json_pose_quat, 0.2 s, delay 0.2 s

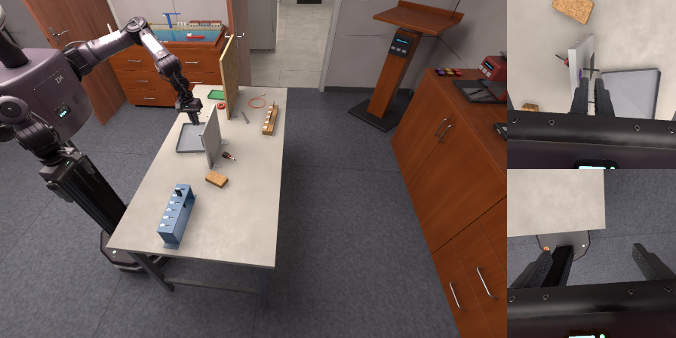R 326 -301 389, 0 0 -100, 0 -100 0, 110. L 564 180 293, 12 0 -99, -99 7 -12, 8. Base. Camera 988 -718 1006, -11 66 -75, 99 13 -4
{"right": {"position": [0.326, -0.301, 0.389], "rotation": [0.001, -1.000, 0.000, 0.001], "gripper": 0.110}, "left": {"position": [0.564, 0.180, 0.293], "rotation": [0.042, -0.679, 0.732, -0.042], "gripper": 0.008}, "base": [0.000, 0.000, 0.000]}

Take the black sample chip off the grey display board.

{"right": {"rotation": [0.002, -1.000, 0.000, 0.001]}, "left": {"position": [0.567, 0.182, 0.293], "rotation": [0.044, -0.705, 0.706, -0.044], "gripper": 0.009}}
